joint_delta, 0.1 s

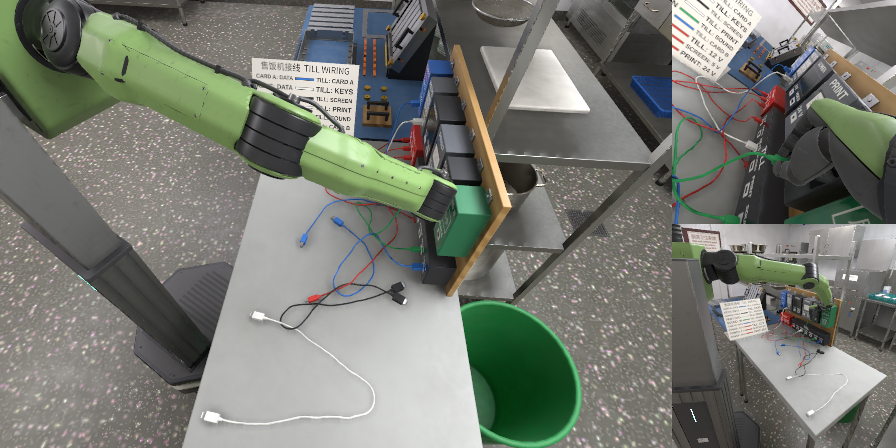R joints -41 88 57 43 72, 382 -647 1027, 24 -4 -97, 92 32 21, 0, tips 15 37 124, 16 58 125, 7 46 62, -10 43 55. Torso joints 830. Base. Camera -178 -756 1628, 52 31 -79, 54 -84 2

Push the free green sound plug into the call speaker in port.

R500500498501499500t502518493i503482493m500500500r500500501 B500500500
